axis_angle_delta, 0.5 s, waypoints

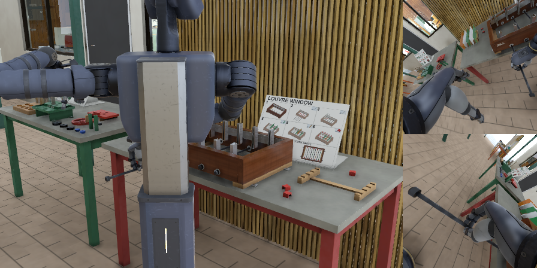R 372 182 49, 2 -2 -100, 66 75 0, 5, tips 15 36 124, 23 57 125, 7 56 126, -10 43 56, -22 42 51. L 341 419 333, 0 0 -100, -95 30 0, 96, tips 15 12 123, 21 -106 124, 4 -106 125, -13 -107 122, -28 -104 102. Base. Camera -1283 -148 683, 96 3 -28, 3 -100 -1

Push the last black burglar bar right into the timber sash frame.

right position: 5.4 -4.9 0.0; rotation: -0.31 -0.95 0.07 0.7; gripper: 0.0; thumb: 0.1 1.4 -0.5; index: -0.1 -0.6 -0.2; middle: -0.1 -0.8 -0.4; ring: 0.0 0.0 0.0; little: 0.1 -0.1 0.1
left position: 0.0 0.0 0.0
base: 0.0 0.0 0.0
